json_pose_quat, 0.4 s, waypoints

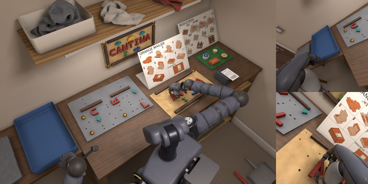R 354 -511 36, 0 0 -100, 98 -19 0, 24, tips 15 20 124, 15 73 125, 7 45 63, -10 42 57, -22 41 52. L 360 300 253, 0 0 -100, -100 0 0, 96, tips 15 12 123, 21 -106 124, 4 -106 125, -13 -107 122, -28 -104 102. Base. Camera -139 368 1246, 45 -46 -76, -74 -67 -3
{"right": {"position": [0.354, -0.511, 0.036], "rotation": [0.003, -0.770, -0.638, 0.000], "gripper": 0.024, "thumb": [0.015, 0.020, 0.124], "index": [0.015, 0.073, 0.125], "middle": [0.007, 0.045, 0.063], "ring": [-0.010, 0.042, 0.057], "little": [-0.022, 0.041, 0.052]}, "left": {"position": [0.360, 0.300, 0.253], "rotation": [0.001, 0.706, -0.708, 0.000], "gripper": 0.096, "thumb": [0.015, 0.012, 0.123], "index": [0.021, -0.106, 0.124], "middle": [0.004, -0.106, 0.125], "ring": [-0.013, -0.107, 0.122], "little": [-0.028, -0.104, 0.102]}, "base": [0.000, 0.000, 0.000]}

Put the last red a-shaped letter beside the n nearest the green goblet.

{"right": {"position": [0.354, -0.511, 0.028], "gripper": 0.009, "thumb": [0.015, 0.036, 0.121], "index": [0.017, 0.058, 0.122], "middle": [0.007, 0.044, 0.064], "ring": [-0.010, 0.043, 0.056], "little": [-0.021, 0.041, 0.051]}, "left": {"rotation": [0.000, 0.707, -0.707, 0.000]}, "base": [0.000, 0.000, -0.001]}
